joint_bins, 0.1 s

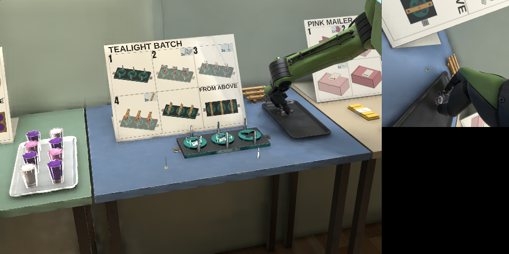R joints -19 48 74 -63 60, 233 -636 23, -44 -28 -85, 53 -85 0, 16, tips 15 25 125, 15 69 126, 7 43 74, -10 40 66. Torso joints 832. Base. Camera 340 800 648, 13 -89 -44, -99 -13 -3

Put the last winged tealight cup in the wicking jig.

128 128 128 128 128 0 128 129 128 128 127 128 128 128 127 128 128 127 128 128 128 128
